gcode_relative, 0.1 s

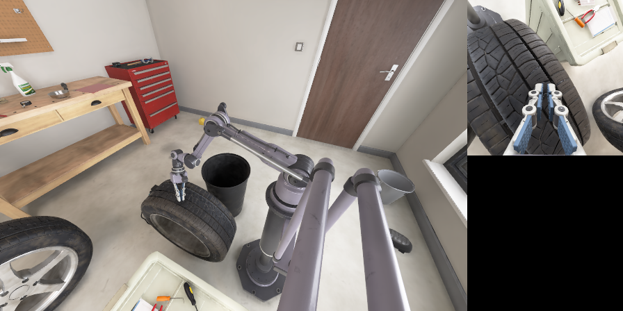R 510 77 680, -21 42 -89, 49 83 27, 7. Camera 37 403 1396, 33 -69 -64, -90 -43 0

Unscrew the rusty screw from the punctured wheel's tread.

G91 G1 X0.2 Y-0.4 Z-1.7 A0.0 B0.0 C0.0 S8.6
